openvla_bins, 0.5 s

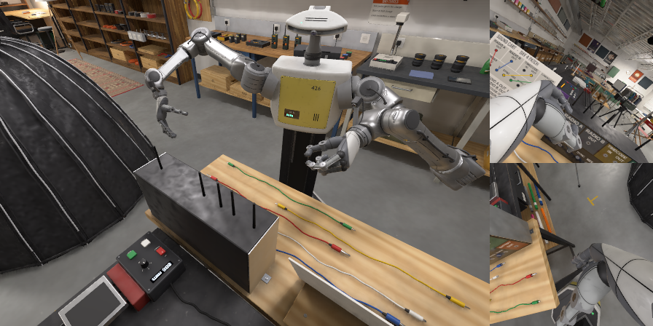R -306 -177 1090, 82 57 2, -55 79 27, 104, tips 9 -10 133, 25 112 135, 7 113 135, -11 113 131. L 166 -10 637, -92 24 30, 9 -62 78, 13, tips 16 -30 122, 18 -71 124, 6 -47 80, -11 -43 72. Base. Camera 1576, -3 -77 -64

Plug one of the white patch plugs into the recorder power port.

128 128 128 128 128 128 255 128 128 128 128 128 128 128 128 128 128 128 128 55 169 209 113 215 114 30 128 128 128 128 128 128 128 128 128 128 128 128 128 128 128
